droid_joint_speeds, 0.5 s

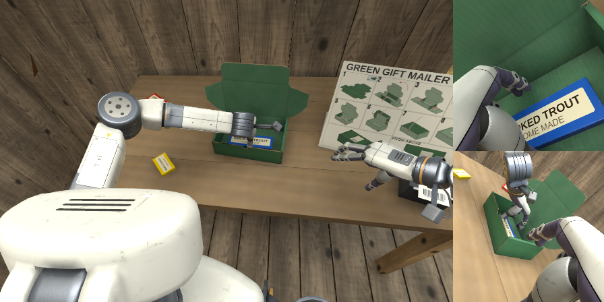R joints 80 94 -72 112 141 -54 -55, 448 -322 982, 21 37 -91, 44 79 42, 96, tips 15 -10 124, 24 103 125, 6 103 125, -10 40 66, -22 40 59. L joints 103 10 -113 87 62 -68 95, 630 -15 839, 5 0 -100, -99 -13 -5, 91, tips 15 6 124, 23 -100 126, 7 -100 125, -10 -39 65, -21 -39 59. Torso joints 565. Base. Camera 62 -140 1533, 56 23 -80, 25 -96 -10

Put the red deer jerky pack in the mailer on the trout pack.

[0.00, -0.01, 0.00, 0.00, 0.00, 0.00, 0.00, 0.00, 0.000, 0.000, 0.000, 0.000, 0.000, 0.000, 0.000, 0.000, 0.000, 0.000, 0.000, 0.000, 0.000, 0.000, 0.000, 0.30, 0.36, -0.02, 0.48, -0.20, 0.08, -0.16, 0.05, 0.000, 0.000, 0.000, 0.000, 0.000, 0.000, 0.000, 0.000, 0.000, 0.000, 0.000, 0.000, 0.000, 0.000, 0.000, 0.001, 0.000, 0.000, 0.000]
